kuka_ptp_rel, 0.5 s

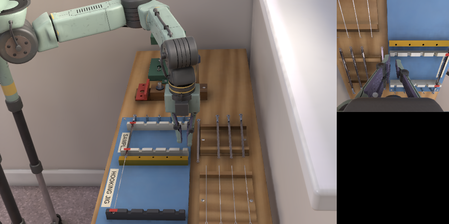R joints -20 94 85 99 -94 -95 17, 678 -255 54, 0 0 -100, -99 11 0, 13. Torso joints 588. Camera 645 -1151 785, 0 81 -59, 100 -4 -6

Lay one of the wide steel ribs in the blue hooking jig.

PTP_REL {A1 5.11, A2 -3.00, A3 2.37, A4 -8.20, A5 3.19, A6 1.52, A7 2.86}
